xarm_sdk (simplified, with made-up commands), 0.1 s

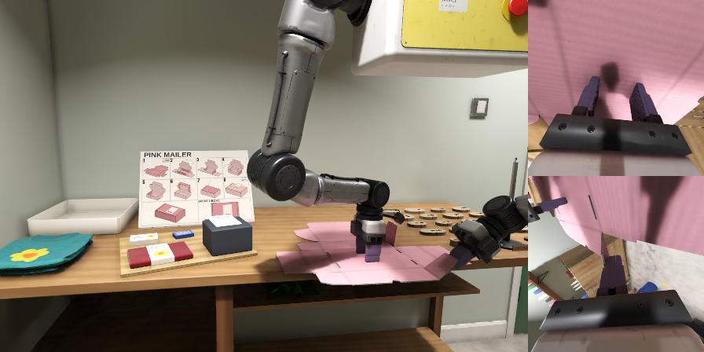R 104 -152 32, -2 74 -68, 1 -68 -74, 0. L 217 26 15, 0 0 -100, -100 -1 0, 50. Base. Camera -626 418 366, 98 -11 -15, -11 -99 1
right.set_servo_cartesian([103.7, -151.8, 32.1, -132.5, 0.2, 1.2])
right.set_gripper_position(0)
left.set_servo_cartesian([216.6, 26.5, 14.8, 180.0, 0.0, -89.3])
left.set_gripper_position(450)
base.move(0.0, 0.0, 0.0)

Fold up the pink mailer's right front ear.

right.set_servo_cartesian([102.4, -127.8, 54.0, -143.5, -0.2, 1.2])
left.set_servo_cartesian([215.8, 27.0, 5.9, 179.9, 0.1, -89.2])
base.move(0.0, -0.1, 0.0)
